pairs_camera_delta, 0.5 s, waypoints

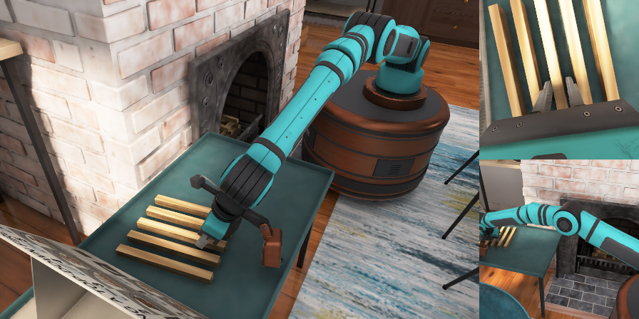R -84 184 797, -43 63 65, 31 -57 76, 28. Base. Camera 1100, 3 -80 -60

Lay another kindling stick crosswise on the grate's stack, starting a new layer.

position x=-1 y=-17 z=-8 rotation rx=-0.3 ry=+0.2 rz=+0.1 grip=-18 | base forward=+0 left=+0 turn_left=+0.0
